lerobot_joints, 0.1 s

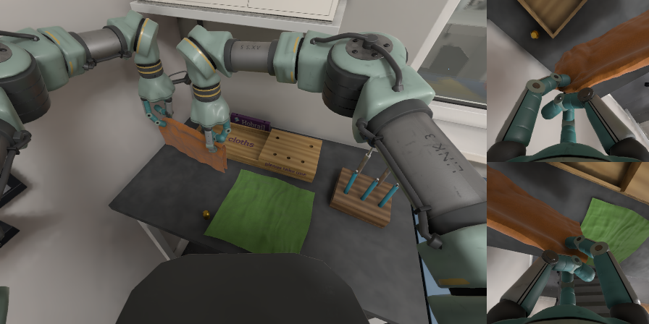R joints 101 -3 -101 66 -107 102 -20, 542 75 161, 0 -1 -100, -56 -83 1, 14, tips 0 29 102, 6 0 144, -10 5 147. L joints 103 22 -112 53 -101 101 -128, 649 229 161, 0 0 -100, -57 -82 0, 14, tips 0 -28 102, 6 -1 145, -10 -4 147. Torso joints 292. Base. Head -1 47. Camera 110 4 565, 67 -1 -74, -1 -100 0
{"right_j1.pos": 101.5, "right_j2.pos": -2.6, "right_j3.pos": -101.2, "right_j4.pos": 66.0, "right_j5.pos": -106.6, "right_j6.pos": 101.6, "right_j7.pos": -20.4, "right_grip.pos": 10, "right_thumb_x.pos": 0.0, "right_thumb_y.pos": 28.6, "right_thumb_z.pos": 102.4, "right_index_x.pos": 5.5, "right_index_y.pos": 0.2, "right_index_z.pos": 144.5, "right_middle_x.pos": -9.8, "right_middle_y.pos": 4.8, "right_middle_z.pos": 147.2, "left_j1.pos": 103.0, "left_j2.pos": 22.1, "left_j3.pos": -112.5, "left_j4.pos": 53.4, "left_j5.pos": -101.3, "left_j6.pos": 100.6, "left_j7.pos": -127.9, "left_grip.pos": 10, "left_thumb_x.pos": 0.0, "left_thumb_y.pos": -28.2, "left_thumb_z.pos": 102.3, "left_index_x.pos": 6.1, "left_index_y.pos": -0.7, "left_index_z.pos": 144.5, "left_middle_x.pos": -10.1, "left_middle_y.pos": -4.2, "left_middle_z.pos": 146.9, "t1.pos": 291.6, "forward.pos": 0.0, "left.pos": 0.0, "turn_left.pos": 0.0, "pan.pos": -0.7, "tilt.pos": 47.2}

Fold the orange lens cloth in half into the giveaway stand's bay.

{"right_j1.pos": 101.4, "right_j2.pos": -3.0, "right_j3.pos": -101.3, "right_j4.pos": 65.3, "right_j5.pos": -106.6, "right_j6.pos": 101.7, "right_j7.pos": -20.7, "right_grip.pos": 0, "right_thumb_x.pos": 0.0, "right_thumb_y.pos": 28.4, "right_thumb_z.pos": 101.4, "right_index_x.pos": 3.4, "right_index_y.pos": 1.7, "right_index_z.pos": 144.1, "right_middle_x.pos": -4.1, "right_middle_y.pos": 2.5, "right_middle_z.pos": 144.5, "left_j1.pos": 102.9, "left_j2.pos": 22.1, "left_j3.pos": -112.4, "left_j4.pos": 52.9, "left_j5.pos": -101.2, "left_j6.pos": 100.5, "left_j7.pos": -128.3, "left_grip.pos": 0, "left_thumb_x.pos": 0.0, "left_thumb_y.pos": -28.1, "left_thumb_z.pos": 100.7, "left_index_x.pos": 4.0, "left_index_y.pos": -2.2, "left_index_z.pos": 143.7, "left_middle_x.pos": -4.7, "left_middle_y.pos": -2.7, "left_middle_z.pos": 144.1, "t1.pos": 291.6, "forward.pos": -0.4, "left.pos": -1.1, "turn_left.pos": 0.0, "pan.pos": -0.7, "tilt.pos": 47.2}
